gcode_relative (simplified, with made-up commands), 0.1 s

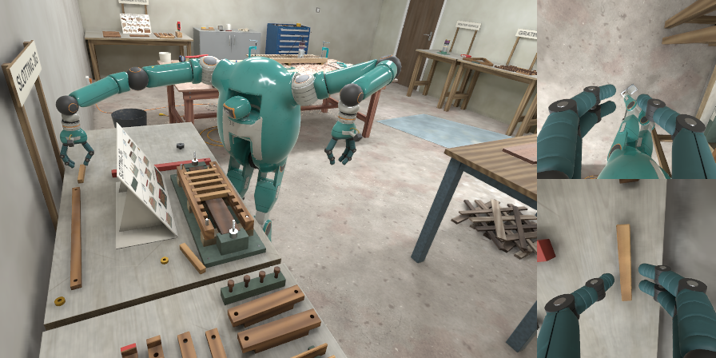R 587 -482 61, 3 -2 -100, 75 -66 4, 30, tips 0 -24 145, 12 23 146, -12 23 146. L 259 469 213, 0 0 -100, 76 -65 0, 25, tips 0 22 146, 12 -21 147, -12 -21 146. Base. Camera 1314 659 721, -79 -34 -51, -43 90 8

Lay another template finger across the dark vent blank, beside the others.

T1 G91 G1 X-0.6 Y-0.3 Z-5.5 A0.0 B0.0 C-0.3 S29.8
T2 G91 G1 X0.0 Y0.0 Z0.0 A0.0 B0.0 C0.0 S25.3
